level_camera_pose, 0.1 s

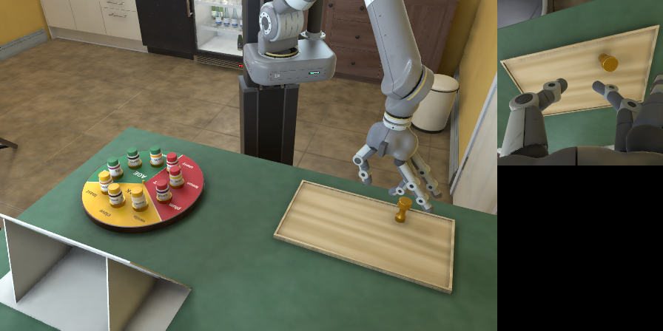R 329 647 776, 0 100 0, 78 0 -62, 46, tips 0 -36 176, 30 125 157, 0 34 178, -30 125 157. Base. Camera 769, 0 60 80, 100 1 0
R582662444500600500578500438046t500500500i500500500m500500500r500500500 B500500500

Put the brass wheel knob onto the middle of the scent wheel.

R594662441500600500579500438046i500501500
